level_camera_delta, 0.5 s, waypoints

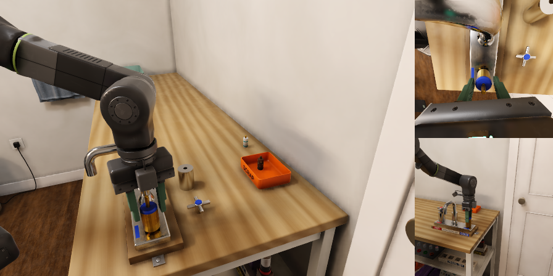R -134 355 411, 0 100 0, 89 0 46, 43. Camera 1262, -2 44 90, 100 5 0

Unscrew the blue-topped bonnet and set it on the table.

R499500500500601500460
